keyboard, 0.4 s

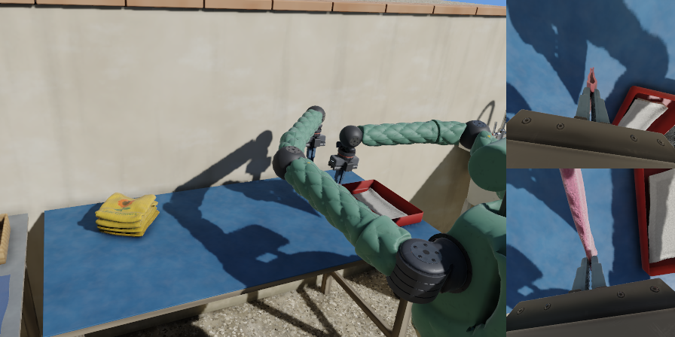R 389 758 1568, -9 99 8, 92 5 38, 5. L 300 758 1781, -2 99 -11, 92 6 38, 5. Base. Camera 1736, 2 41 91, 100 -5 0

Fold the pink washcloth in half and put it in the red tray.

R> d46 r9 s19 k2 j2 L> d46 r9 s20 j3 x1
